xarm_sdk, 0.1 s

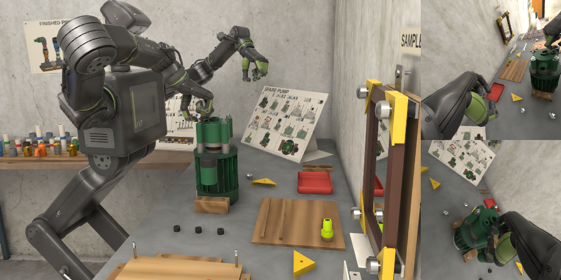R 298 -39 259, 0 0 -100, 72 69 0, 0, tips 17 36 105, 20 57 109, 7 45 63, -10 42 56, -22 41 51. L 370 297 338, 0 -26 -97, -82 55 -15, 8, tips 18 -30 106, 18 -64 108, 6 -44 74, -10 -40 66, -22 -39 60. Base. Camera 723 -1034 487, -36 90 -25, 93 36 -5
right.set_servo_cartesian([297.8, -38.9, 259.3, 180.0, -0.2, 134.0])
right.set_gripper_position(0)
right.move_thumb(17.3, 35.5, 105.4)
right.move_index(19.7, 56.5, 108.7)
right.move_middle(6.6, 44.5, 62.7)
right.move_ring(-9.8, 41.5, 56.4)
right.move_little(-21.6, 40.8, 51.4)
left.set_servo_cartesian([370.5, 297.1, 337.7, -171.3, -12.1, -125.9])
left.set_gripper_position(75)
left.move_thumb(17.8, -30.3, 106.3)
left.move_index(17.9, -63.9, 107.9)
left.move_middle(6.0, -43.6, 74.0)
left.move_ring(-9.7, -40.1, 66.1)
left.move_little(-21.6, -39.4, 60.0)
base.move(0.0, 0.0, 0.0)

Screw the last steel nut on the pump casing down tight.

right.set_servo_cartesian([296.5, -39.3, 258.7, 180.0, -0.2, 110.0])
right.move_thumb(18.1, 42.0, 102.1)
right.move_index(20.0, 48.1, 103.1)
right.move_middle(6.6, 44.6, 62.5)
right.move_ring(-10.1, 43.3, 55.7)
right.move_little(-21.4, 41.3, 50.8)
left.set_servo_cartesian([370.5, 296.9, 337.8, -171.3, -12.0, -125.9])
left.set_gripper_position(77)
left.move_thumb(17.7, -30.3, 106.6)
left.move_index(17.9, -63.7, 107.8)
left.move_middle(5.9, -43.7, 73.5)
left.move_ring(-9.8, -40.2, 65.8)
left.move_little(-21.3, -39.4, 59.5)
